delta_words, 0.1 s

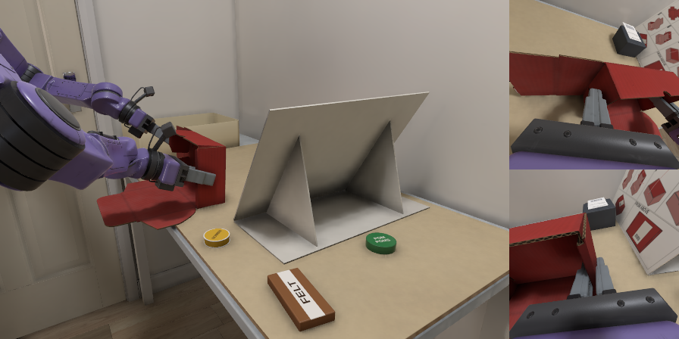R -119 268 754, 79 40 47, 51 0 -86, 13. L -248 222 958, 80 60 4, 23 -25 -94, 0. Base. Camera 1112, -1 31 95, 100 2 0

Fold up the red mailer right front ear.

R right 1 down 1 near 1 tipaway 0 close 12 L right 15 down 5 near 27 tipaway 0 B500500500
